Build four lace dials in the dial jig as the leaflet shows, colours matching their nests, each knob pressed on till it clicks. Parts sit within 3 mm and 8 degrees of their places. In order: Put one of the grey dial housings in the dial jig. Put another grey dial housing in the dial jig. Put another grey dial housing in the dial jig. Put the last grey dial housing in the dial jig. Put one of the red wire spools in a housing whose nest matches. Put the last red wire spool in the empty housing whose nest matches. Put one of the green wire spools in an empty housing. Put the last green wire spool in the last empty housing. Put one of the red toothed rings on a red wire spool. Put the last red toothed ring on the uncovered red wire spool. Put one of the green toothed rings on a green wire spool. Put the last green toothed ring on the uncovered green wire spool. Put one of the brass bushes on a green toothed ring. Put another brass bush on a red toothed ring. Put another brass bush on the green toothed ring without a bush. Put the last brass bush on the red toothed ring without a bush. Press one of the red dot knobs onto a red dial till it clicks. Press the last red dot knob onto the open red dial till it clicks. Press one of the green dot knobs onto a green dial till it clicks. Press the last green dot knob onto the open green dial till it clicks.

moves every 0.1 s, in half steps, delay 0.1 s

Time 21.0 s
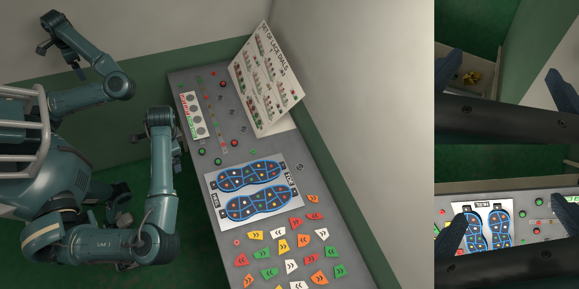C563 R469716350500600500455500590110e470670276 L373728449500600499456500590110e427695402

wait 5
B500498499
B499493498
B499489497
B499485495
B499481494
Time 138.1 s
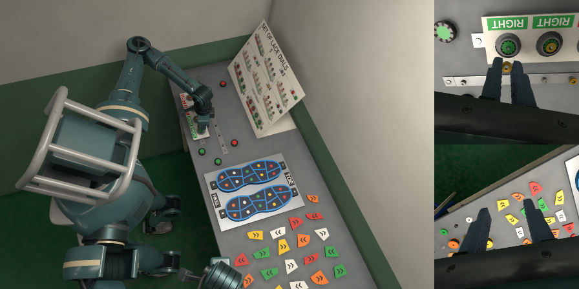C563 R507715257500600500497500600044e465684199 L493775412500600500496500600013e432710456

L500500500
hold
L500502500
L494512498
L490524497
L492526500
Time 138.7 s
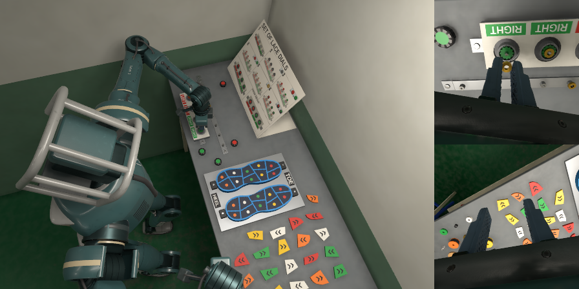C563 R507715257500600500497500600044e465684199 L491777412500600500496500600013e431710456

L494524498
L498520499
L500516500
L500510500
hold
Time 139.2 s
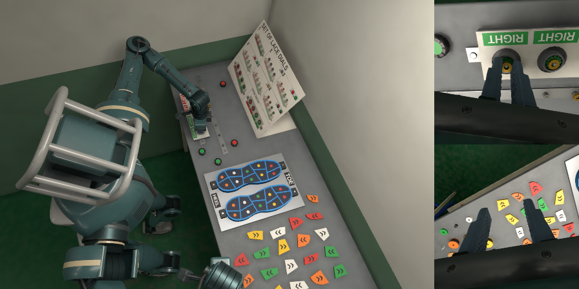C563 R507715257500600500497500600044e465684199 L490783412500600500496500600013e432711456

hold
hold
hold
L500500500500500500510
hold
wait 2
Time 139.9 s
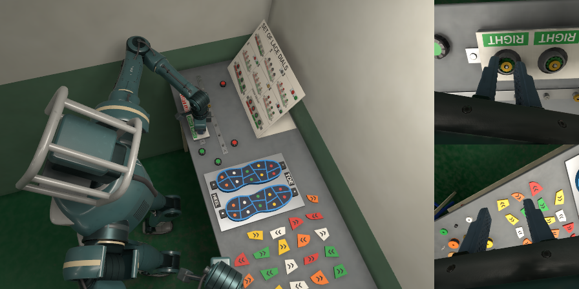C563 R507715257500600500497500600044e465684199 L490783412500600500496500600023e432711456

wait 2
L500482500
L502464507500500500521
L509456534
L515458563
L522474583
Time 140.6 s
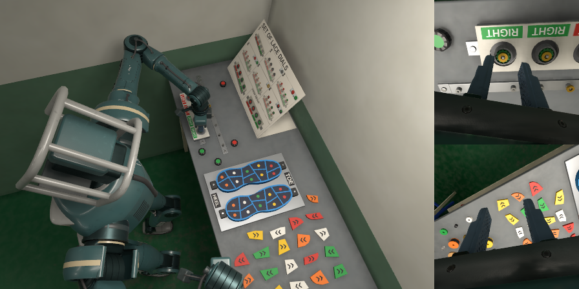C563 R507715256500600500497500600044e465684199 L491777415500600500496500600038e429709456

L526496595
L527514600
L523522592
L517520570502500501500
L512516543
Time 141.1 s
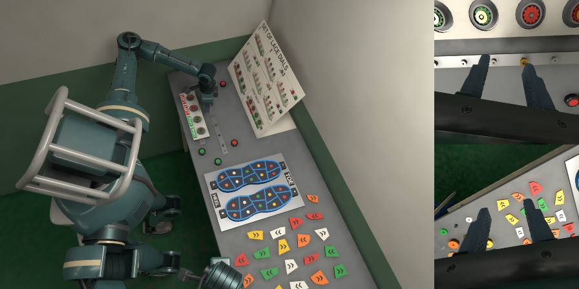C563 R507715257500600500497500600044e465684199 L498776440500600500496500600044e425706456

L505510518
hold
L500500500
hold
hold
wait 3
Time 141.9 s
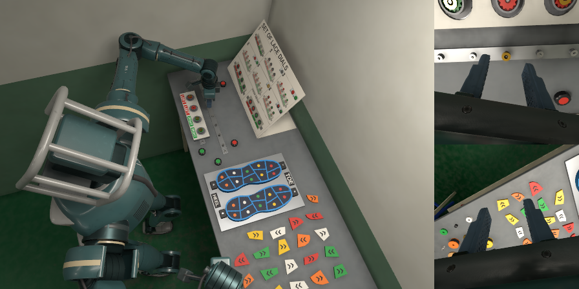C563 R507715257500600500497500600044e465684199 L499778446500600500496500600044e426707456

hold
L502514499499500502480
L504528501
L502532501
L500530500
L500524500
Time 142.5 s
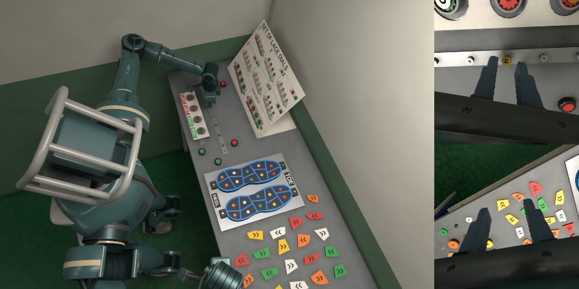C563 R507715257500600500496500600044e465684199 L500784446499600500496500600024e428708456

L500516500
L500508500
hold
hold
L500500500498500499486
hold
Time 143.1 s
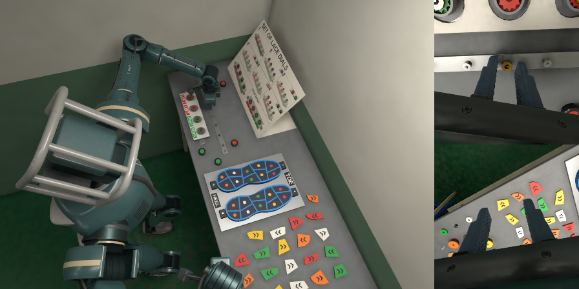C563 R507715257500600500497500600044e465684199 L500787446499600500496500600024e429709456

L500500500500500500500
hold
L500500500
L500500500500500500497
L500500500500500500497
L500500500500500500497
L500500500500500500506
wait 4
L498488501
L494474500
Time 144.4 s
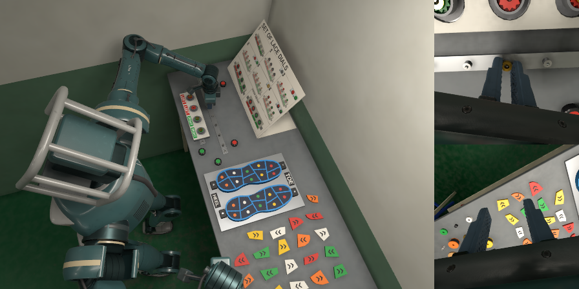C563 R507715257500600500497500600044e465684199 L500787446499600500496500600013e429709456

L478460496
L459454490
L440462485e439466495
L433478480500500500500
L446488484
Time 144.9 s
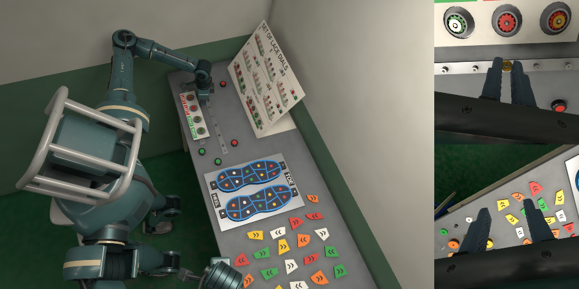C563 R507715257500600500497500600044e465684199 L491777444500600500496500600013e419702456

L465494492500500500500
L485498496
hold
hold
hold
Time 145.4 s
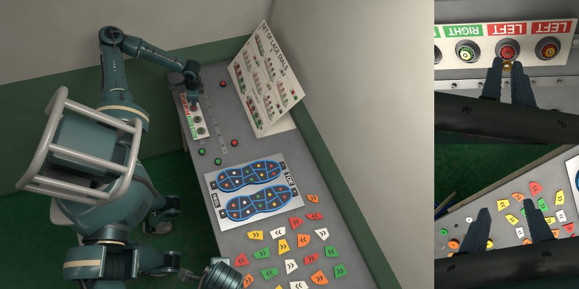C563 R507715257500600500497500600044e465684199 L483775442500600500496500600013e412698454

L498514501
L495526503
L498528501
L498524499
L498520499
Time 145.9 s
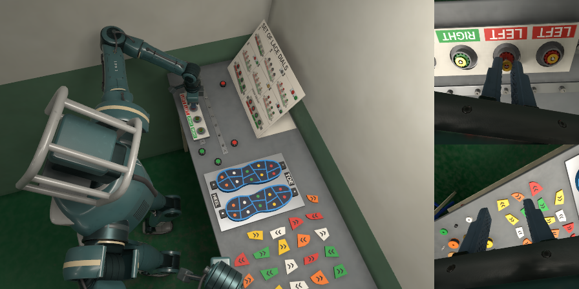C563 R507715257500600500496500600044e465684199 L482780442500600500496500600013e412698454

L500516500
L502508501
hold
hold
L500500500500500500510
hold
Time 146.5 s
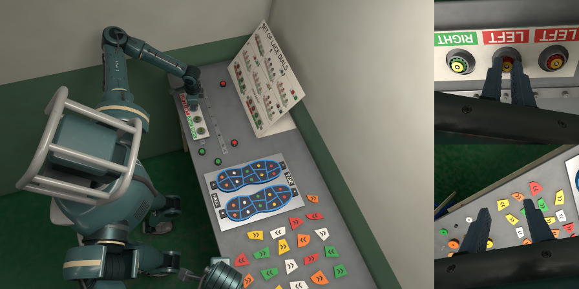C563 R507715257500600500497500600044e465684199 L482783442500600500496500600013e414699455

hold
hold
hold
hold
L500486500
L501472502500500500521
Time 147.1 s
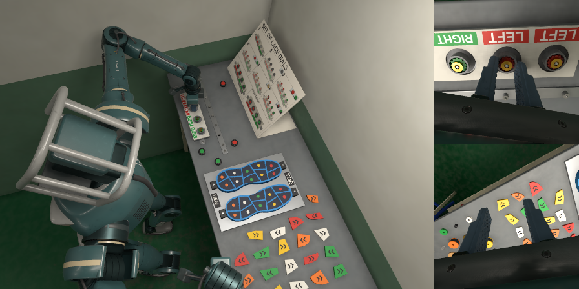C563 R507715257500600500497500600044e465684199 L482783442500600500496500600023e414699455

L515458519
L533454537
L549470554
L558488567
L564496573
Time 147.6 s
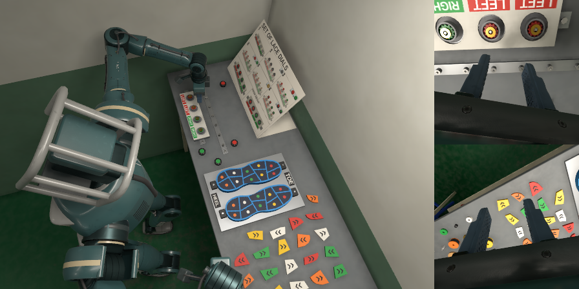C563 R507715257500600500497500600044e465684199 L490773452500600500496500600044e416700455

L565500571
L565506571
L563512570
L560520567
L555524562502500501500
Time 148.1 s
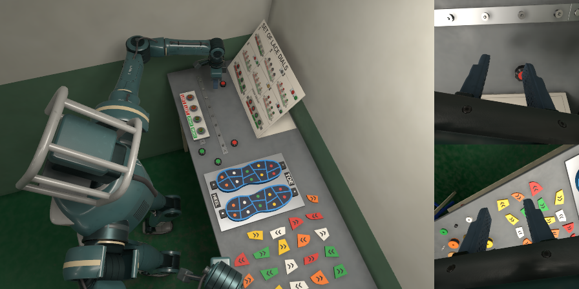C563 R507715257500600500497500600044e465684199 L508775471500600499496501600044e432710456

L541520545
L527516529
L513508514
hold
L499500502500500500500
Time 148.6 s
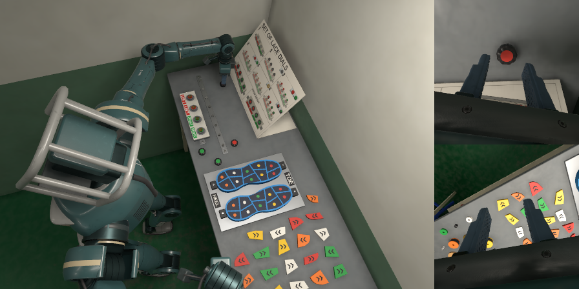C563 R507715257500600500497500600044e465684199 L516779480500600500496500600044e446717454

hold
hold
L501510498500500500497
L500522500
L500532500
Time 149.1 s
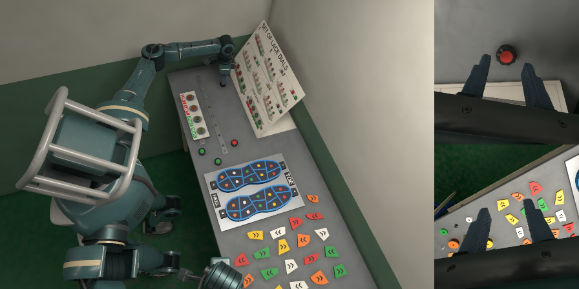C563 R507715257500600500497500600044e465684199 L516780480500600500496500600041e446717454

L500536500e501498498
L500528500e501498498
L500516500501500498500
L500514500
L502510501
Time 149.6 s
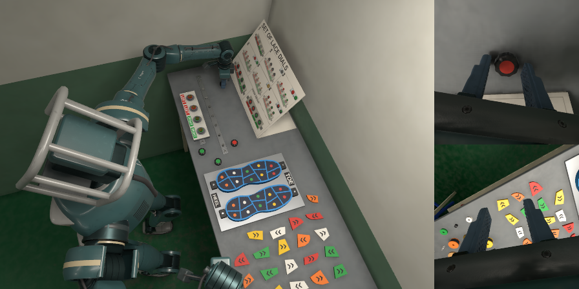C563 R507715257500600500496500600044e465684199 L516788480500600500497500600041e446718454

hold
L501502498
L498500499500500500477
hold
L500500500
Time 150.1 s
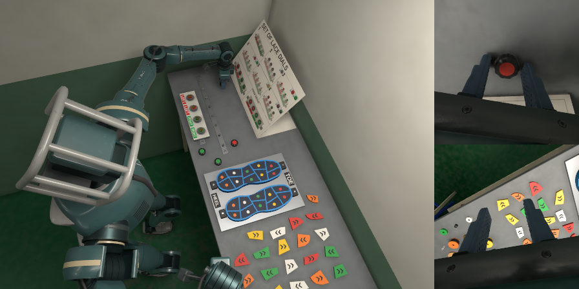C563 R507715257500600500496500600044e465684199 L516789480500600500496500600041e447719453

hold
hold
hold
hold
hold
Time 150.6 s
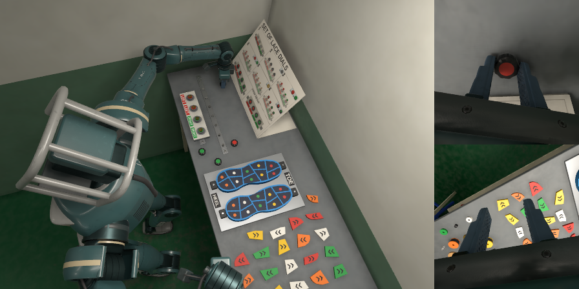C563 R507715257500600500497500600044e465684199 L516789480500600500496500600031e447719453

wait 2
L500486500
L496470499
L477456487
L456448473
L438454461
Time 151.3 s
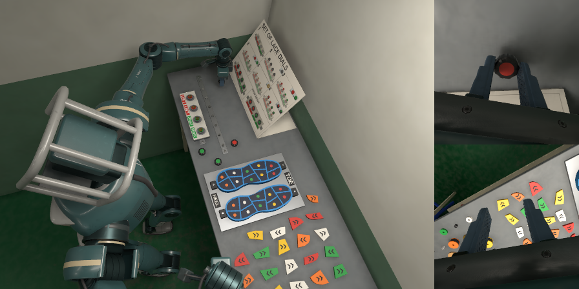C563 R507715257500600500497500600044e465684199 L512781478501600500497500600030e443716455

L427468452499500502500
L420478445
L418484445
L420492447
L425500449
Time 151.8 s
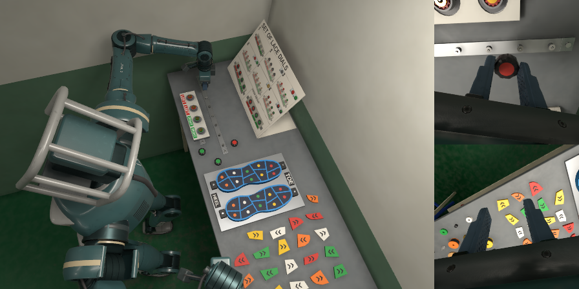C563 R507715257500600500497500600044e465684199 L492774464500600501497499600030e421703456

L445504461
L465506477
L482504489
L495502496
hold
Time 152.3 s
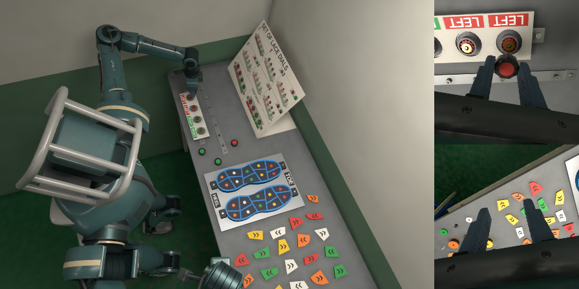C563 R507715257500600500496500600044e465684199 L481774457500600500497500600030e410696453

hold
hold
L491510502
L481518501
L479522500
L485522500
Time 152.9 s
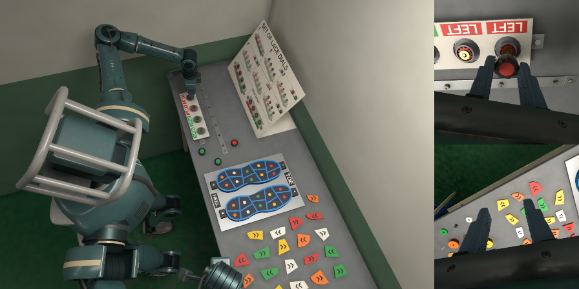C563 R507715257500600500497500600044e465684199 L479777457500600500496500600030e409695453

L494520500
L498520499
L500518500
L500518500
L500518500
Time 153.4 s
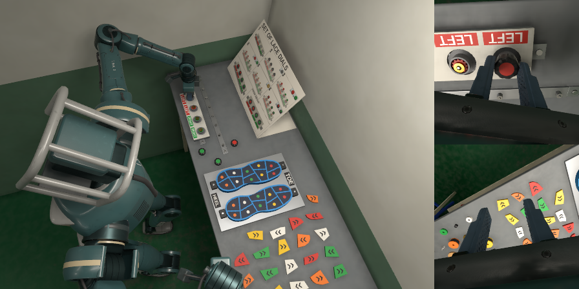C563 R507715257500600500497500600044e465684199 L477783457500600500497500600030e409695453

L500518500
L500524500
L500528500
hold
L498526499
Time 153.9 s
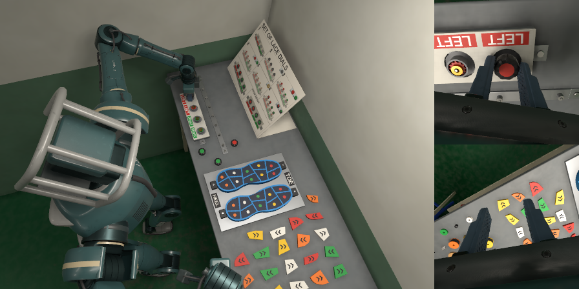C563 R506715256500600500497500600044e465684199 L477784457500600501497499600031e410695453

L498522499
hold
L498518499
L498510499
L498504499498500501510
L498502499498500501509
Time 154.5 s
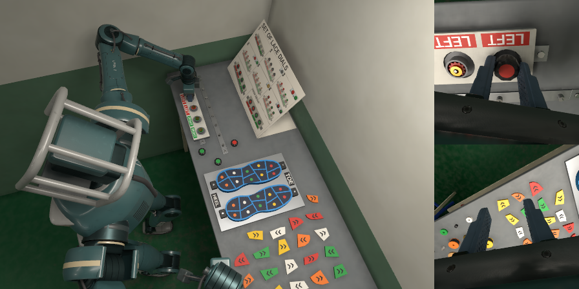C563 R507715256500600500497500600044e465684199 L477785457500600501497499600030e410695453

hold
hold
hold
hold
L500484500
L503468497502500501505
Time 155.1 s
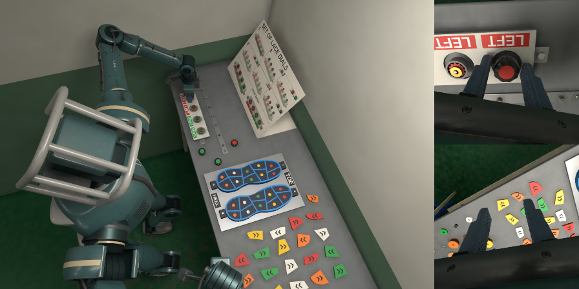C563 R507715257500600500497500600044e465684199 L477784457500600500497500600039e410695453

L518458480
L537456459
L553470440
L562486429
L567494426
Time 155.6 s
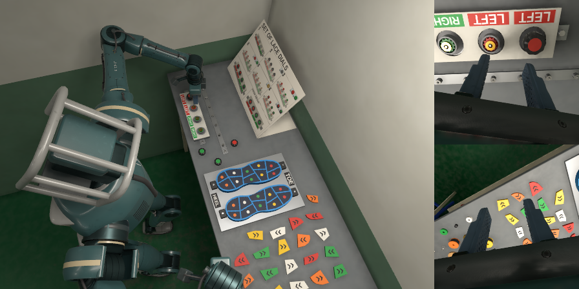C563 R507715257500600500497500600044e465684199 L486775447499600500497500600044e413697454

L567496426
L565496425501500498500
L565494425
L568494424e588546492
L567498426
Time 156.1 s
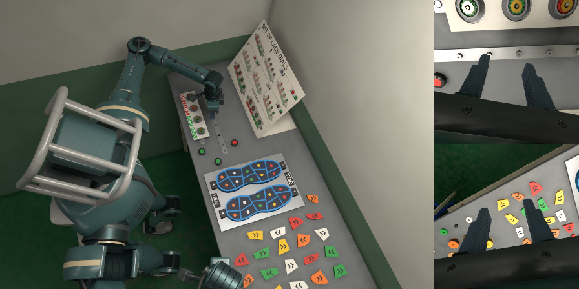C563 R507715257500600500497500600044e465684199 L505773426500600500497500600044e434711456

L567504426
L565512425
L562518429
L557524433
L541522452
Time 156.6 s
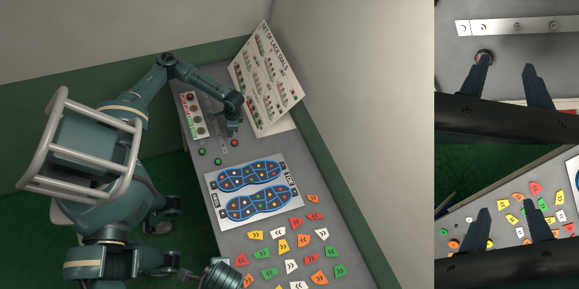C563 R507715257500600500497500600044e465684199 L523776405499600500497500600044e459722449

L527516470501500498500
L512508487
hold
hold
hold
hold
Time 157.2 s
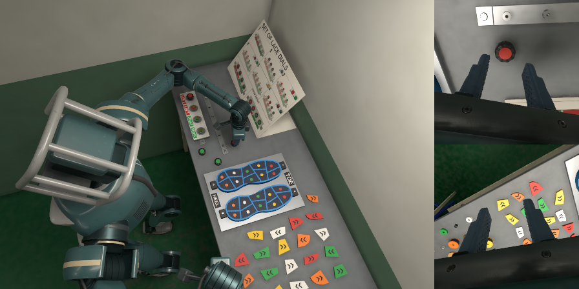C563 R507715257500600500496500600044e465684199 L528779399500600501496499600044e467726443

L498510499500500500496
L496522499
L496530499
L497534497
L499528498498500499500
